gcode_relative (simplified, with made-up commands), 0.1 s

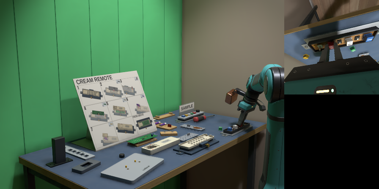R 345 -436 36, 33 -4 -94, 12 99 0, 16. Camera -244 1280 514, 57 -80 -18, -82 -58 -1

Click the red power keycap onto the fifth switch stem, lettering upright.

G91 G1 X0.1 Y-0.2 Z0.9 A-0.1 B0.3 C-0.1 S30.8
